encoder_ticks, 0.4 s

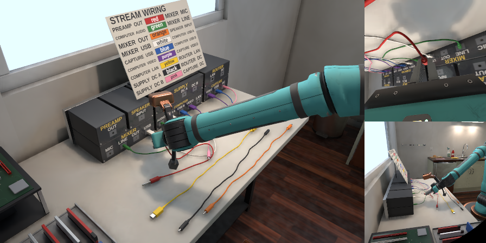R joints -19 5 116 -65 38 91, 778 117 78, 69 -34 -64, 43 90 -2, 13. Camera 201 656 677, 56 -62 -56, -74 -67 0
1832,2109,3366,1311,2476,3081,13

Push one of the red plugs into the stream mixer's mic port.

1775,2154,3331,1297,2366,3017,0
